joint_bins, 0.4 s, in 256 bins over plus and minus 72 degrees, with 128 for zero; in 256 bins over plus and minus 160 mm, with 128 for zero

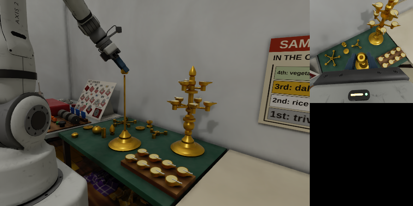R joints -33 -2 117 -45 52 85, 503 137 366, 57 -30 -76, -47 -88 0, 33. Torso joints 449. Camera -26 -439 369, 78 59 -20, 61 -79 3

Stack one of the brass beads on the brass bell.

128 129 130 127 126 131 48 128
